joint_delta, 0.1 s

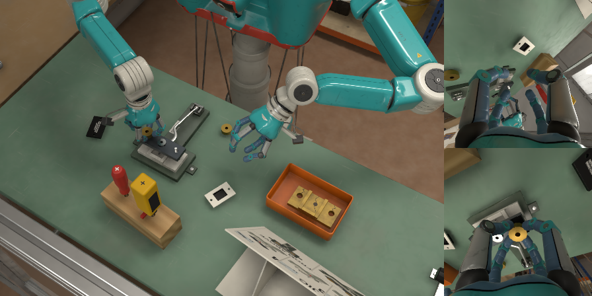R joints 81 23 -70 72 82 -89 -132, 511 -46 83, 1 0 -100, -96 -26 -1, 24, tips 0 -19 122, 19 0 121, 0 18 121, -19 0 122. L joints 42 65 -44 129 -128 59 130, 464 200 119, 56 -40 -73, 53 85 -6, 43, tips 0 28 123, 28 0 123, 0 -28 123, -28 0 123. Torso joints 470. Base. Camera 1050 482 1130, -47 -27 -84, -48 88 -2

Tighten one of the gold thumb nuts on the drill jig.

R500499502498499496794485t500513494i483500492m500484492r518500491 L501500500501499501501501t500500500i500500500m500500500r500500500
